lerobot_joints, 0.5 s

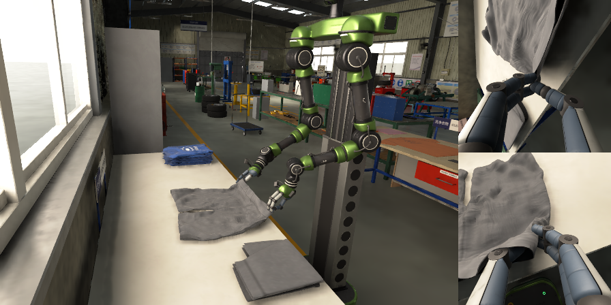R joints 1 -25 85 78 -30 26, 415 -195 74, 71 -18 -68, -26 -97 -1, 0, tips 0 -4 145, 12 4 147, -12 4 146. L joints -18 -23 95 3 -65 32, 379 165 75, 70 11 -70, -67 -25 -70, 0, tips 0 1 140, 12 -5 144, -12 -5 144. Torso joints 841. Base. Camera 993 1364 746, -30 -91 -28, -95 30 3
{"right_j1.pos": 0.6, "right_j2.pos": -24.6, "right_j3.pos": 85.3, "right_j4.pos": 77.6, "right_j5.pos": -29.9, "right_j6.pos": 25.9, "right_grip.pos": 0, "right_thumb_x.pos": 0.0, "right_thumb_y.pos": -4.2, "right_thumb_z.pos": 145.2, "right_index_x.pos": 11.5, "right_index_y.pos": 4.0, "right_index_z.pos": 147.4, "right_middle_x.pos": -11.5, "right_middle_y.pos": 3.7, "right_middle_z.pos": 146.3, "left_j1.pos": -18.3, "left_j2.pos": -23.4, "left_j3.pos": 95.3, "left_j4.pos": 2.5, "left_j5.pos": -64.5, "left_j6.pos": 32.3, "left_grip.pos": 0, "left_thumb_x.pos": 0.0, "left_thumb_y.pos": 1.5, "left_thumb_z.pos": 139.8, "left_index_x.pos": 11.5, "left_index_y.pos": -4.6, "left_index_z.pos": 143.8, "left_middle_x.pos": -11.5, "left_middle_y.pos": -5.5, "left_middle_z.pos": 144.0, "t1.pos": 840.6, "forward.pos": 0.0, "left.pos": 0.0, "turn_left.pos": 0.0}

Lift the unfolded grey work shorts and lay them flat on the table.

{"right_j1.pos": 4.6, "right_j2.pos": -23.8, "right_j3.pos": 76.2, "right_j4.pos": 89.0, "right_j5.pos": -33.9, "right_j6.pos": 7.6, "right_grip.pos": 0, "right_thumb_x.pos": 0.0, "right_thumb_y.pos": 27.7, "right_thumb_z.pos": 122.9, "right_index_x.pos": 11.5, "right_index_y.pos": -22.4, "right_index_z.pos": 131.3, "right_middle_x.pos": -11.5, "right_middle_y.pos": -21.6, "right_middle_z.pos": 132.0, "left_j1.pos": -21.3, "left_j2.pos": -25.0, "left_j3.pos": 88.6, "left_j4.pos": 2.1, "left_j5.pos": -56.2, "left_j6.pos": 34.2, "left_grip.pos": 0, "left_thumb_x.pos": 0.0, "left_thumb_y.pos": -17.1, "left_thumb_z.pos": 128.0, "left_index_x.pos": 11.5, "left_index_y.pos": 11.7, "left_index_z.pos": 134.5, "left_middle_x.pos": -11.5, "left_middle_y.pos": 12.2, "left_middle_z.pos": 134.8, "t1.pos": 840.7, "forward.pos": -0.2, "left.pos": 0.0, "turn_left.pos": 0.0}
